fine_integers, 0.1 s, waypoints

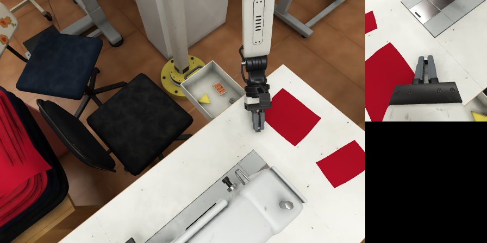R 698 -204 124, 70 -45 -56, -54 -84 0, 7. Camera 749 -478 751, -31 16 -94, 62 78 -8
69772,-20351,12358,24585,-7240,13126,699

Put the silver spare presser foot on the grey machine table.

69815,-20425,12254,24587,-7225,13126,3199
